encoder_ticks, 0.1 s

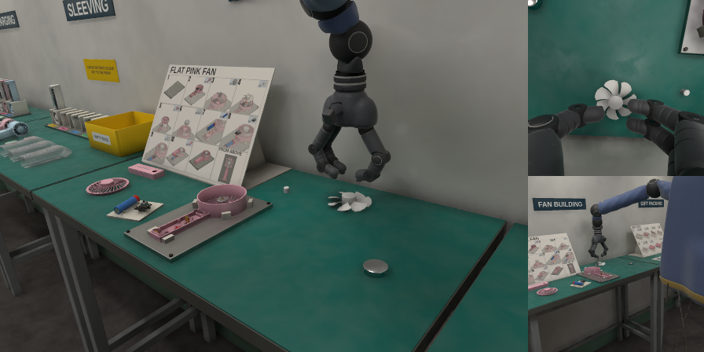R joints 106 -1 -122 63 -68 29 53, 928 97 61, -1 1 -100, -20 98 1, 32, tips 0 -28 159, 15 26 160, -15 27 160. Torso joints 595. Base. Camera 359 -445 376, 52 78 -36, 81 -58 -7
3252,2039,661,2761,1278,2375,2653,32,0,-28,159,15,26,160,-15,27,160,595,0,0,2048

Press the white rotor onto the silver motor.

3243,2033,657,2753,1279,2369,2651,30,0,-26,158,15,24,159,-15,25,159,595,0,0,2048
